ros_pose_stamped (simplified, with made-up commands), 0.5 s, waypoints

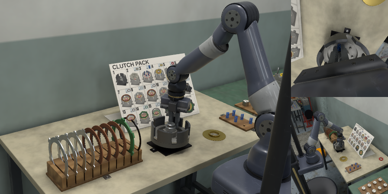R 463 95 74, 0 0 -100, -83 -55 0, 12. Base. Camera -586 985 749, 76 -53 -38, -56 -83 5
pose: {position: {x: 0.4626, y: 0.0951, z: 0.0741}, orientation: {x: 0.881, y: -0.472, z: 0.003, w: 0.001}}
gripper: {position: 0.0120}
base: {forward: 0.0000, left: 0.0000, turn_left: 0.000}

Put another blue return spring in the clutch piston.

pose: {position: {x: 0.4626, y: 0.0936, z: 0.0919}, orientation: {x: 0.881, y: -0.472, z: 0.002, w: 0.002}}
gripper: {position: 0.0260}
